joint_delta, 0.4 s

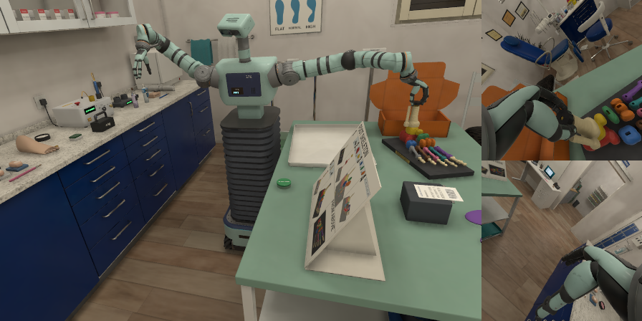R joints 49 130 -19 110 142 -79 42, 391 -400 397, 0 0 -100, 100 0 0, 81, tips 13 -10 103, 18 89 104, 3 90 105. L joints -27 101 29 59 99 -106 118, 252 810 215, 1 1 -100, 46 -89 0, 28, tips 13 -19 104, 18 -59 105, 4 -60 105. Torso joints 241. Base. Camera 1639 436 600, -86 -27 -44, -27 96 -8

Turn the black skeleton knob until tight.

Rt500500500 L497486524511481501480480t501476493i499515496m500508498 B500500500
